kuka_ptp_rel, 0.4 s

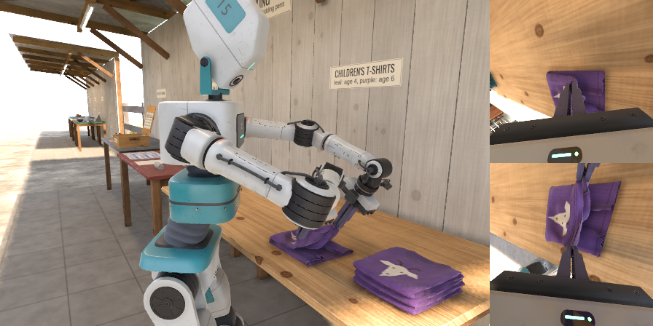R joints 67 27 -85 104 -89 66 37, 338 46 90, -24 47 -85, 51 -68 -52, 5. L joints 86 4 -109 53 -81 105 83, 472 144 90, -36 39 -85, 47 -71 -53, 5. Torso joints 381. Base. Camera 250 -997 506, -9 98 -18, 100 9 0

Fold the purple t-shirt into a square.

R: PTP_REL {A1 -3.24, A2 2.05, A3 -0.34, A4 -3.30, A5 0.63, A6 -1.92, A7 -6.61}
R: GRIP(2.9)
L: PTP_REL {A1 -4.64, A2 -8.25, A3 -1.86, A4 -15.01, A5 -1.83, A6 -0.29, A7 -6.20}
L: GRIP(3.7)
